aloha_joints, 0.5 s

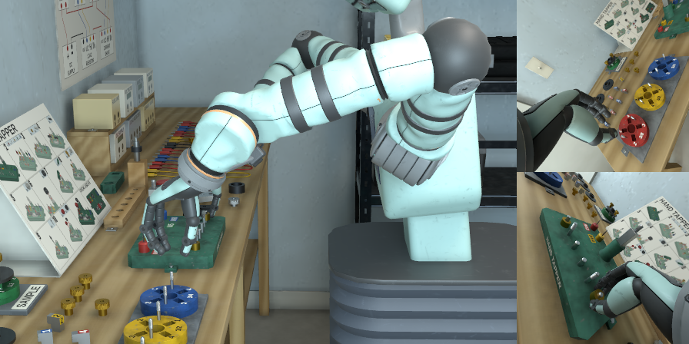R joints 88 83 -105 124 57 -33 63, 449 -237 44, 0 1 -100, 86 51 1, 13, tips 13 25 104, 20 51 105, 5 51 105. L joints 38 129 -47 114 148 -40 -17, 397 451 217, 0 0 -100, -94 34 0, 19, tips 13 -23 105, 20 -55 105, 5 -55 105. Torso joints 254. Base. Camera 197 1555 617, 7 -96 -26, -100 -7 -1
[0.666, 2.255, -0.815, 1.992, 2.581, -0.693, -0.299, 0.24, 0.013, -0.023, 0.105, 0.020, -0.055, 0.105, 0.005, -0.055, 0.105, 1.538, 1.454, -1.838, 2.158, 0.991, -0.578, 1.107, 0.17, 0.013, 0.025, 0.104, 0.020, 0.051, 0.105, 0.005, 0.051, 0.105, 0.254, 0.000, 0.000, 0.000]

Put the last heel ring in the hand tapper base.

[0.666, 2.255, -0.815, 1.992, 2.581, -0.693, -0.299, 0.24, 0.013, -0.023, 0.105, 0.020, -0.055, 0.105, 0.005, -0.056, 0.105, 1.516, 1.445, -1.830, 2.150, 0.962, -0.576, 1.123, 0.00, 0.014, 0.030, 0.103, 0.019, 0.046, 0.104, 0.005, 0.050, 0.104, 0.254, 0.000, 0.000, 0.000]
